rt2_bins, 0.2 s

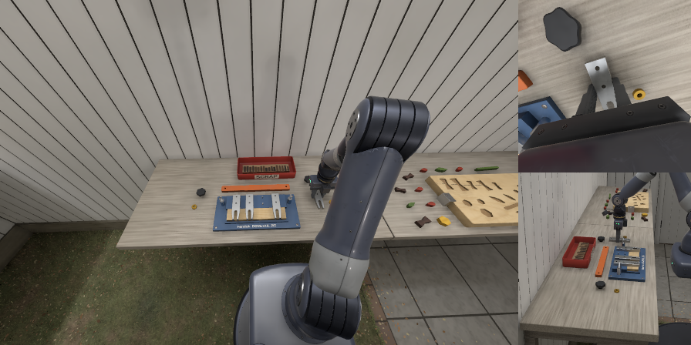R 458 -134 13, 0 -1 -100, 0 -100 1, 32. Base. Camera 20 150 673, 66 -2 -75, -4 -100 0

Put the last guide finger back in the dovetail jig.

0 128 128 128 128 128 128 255 128 128 128
